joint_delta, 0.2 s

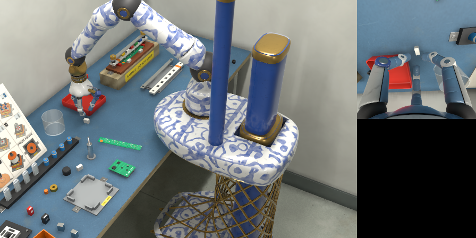R joints -22 45 -8 99 9 38 -45, 521 135 66, -1 -1 -100, 58 82 -1, 28, tips 0 -22 146, 19 11 147, -19 11 147. Torso joints 579. Base. Camera -530 1265 1275, 37 -67 -64, -87 -48 0

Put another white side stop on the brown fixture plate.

R501503503502501491498499t500501500i500500500m500500500 B500500500
